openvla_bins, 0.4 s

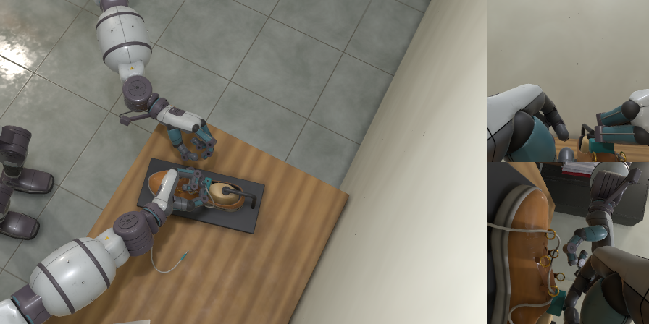R -96 66 1556, 88 -2 47, -17 -94 28, 0, tips 22 46 133, 28 65 136, 9 56 78. L -113 -8 1597, 40 86 31, -83 20 52, 3, tips 24 -41 133, 27 -75 135, 8 -55 93. Base. Camera 1613, 5 -34 -94

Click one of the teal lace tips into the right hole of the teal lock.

128 128 128 128 128 128 12 128 119 130 127 140 130 128 128 138 128 128 128 128 128 128 7 128 128 128 128 128 128 128 128 128 128 128 128
